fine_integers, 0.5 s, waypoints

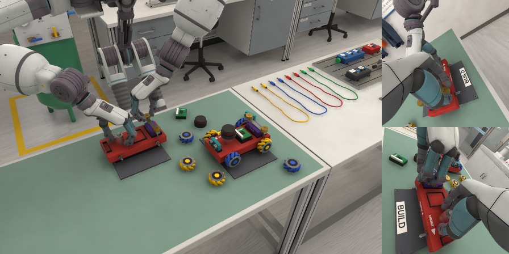R 563 -283 76, 0 1 -100, 65 76 0, 37, tips 21 30 153, 33 87 155, 9 87 154. L 517 -159 104, 0 -4 -100, -12 99 -4, 16, tips 21 -37 153, 34 -71 153, 9 -75 153. Base. Camera 1368 -455 780, -67 38 -64, 50 86 -1
56253,-28345,7578,-10811,-29455,-92,3706,2115,2980,15258,3335,8740,15458,938,8711,15430,51712,-15862,10437,1852,-31337,686,1618,2121,-3675,15319,3358,-7141,15319,869,-7526,15329,0,0,0

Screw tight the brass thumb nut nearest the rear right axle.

56274,-28385,6421,-10830,-29429,66,4478,2099,2556,15396,3373,9370,15561,893,8683,15451,52222,-15714,10296,-12408,-28597,673,7,2446,-6784,14162,3119,-6076,14936,769,-6326,14829,17,-6,-6
